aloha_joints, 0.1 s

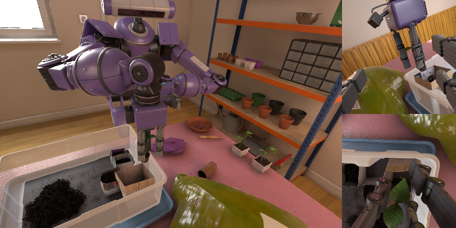R joints 101 60 -50 78 -98 102 -41, 694 -207 204, 0 1 -100, 98 -18 0, 21. L joints 79 48 -65 135 155 68 74, 573 -96 269, 86 -51 0, -51 -85 -10, 103. Torso joints 360. Camera 1076 -383 569, -73 47 -49, 52 85 6
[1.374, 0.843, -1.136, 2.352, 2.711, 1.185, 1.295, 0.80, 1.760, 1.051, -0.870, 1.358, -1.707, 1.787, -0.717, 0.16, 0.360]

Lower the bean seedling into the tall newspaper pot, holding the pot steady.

[1.415, 0.601, -1.126, 2.241, 2.758, 1.416, 1.224, 0.80, 1.741, 1.086, -0.874, 1.339, -1.713, 1.774, -0.818, 0.16, 0.360]
